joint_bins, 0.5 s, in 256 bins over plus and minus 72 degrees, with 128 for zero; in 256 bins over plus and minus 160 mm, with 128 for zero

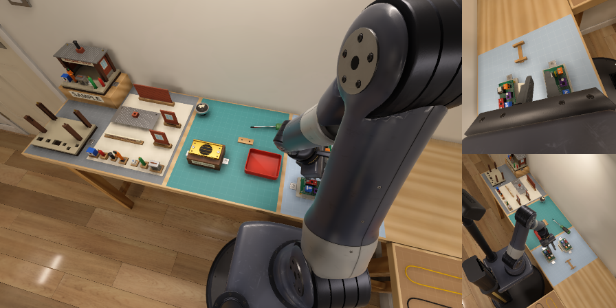R joints -20 31 121 -55 53 -25, 358 -50 102, 10 -66 -74, -99 -2 -11, 25. Torso joints 547. Base. Head 14 60. Camera 4 169 706, 49 12 -86, 24 -97 0

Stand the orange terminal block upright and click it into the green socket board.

127 142 95 145 145 103 149 128 128 128 128 128 128
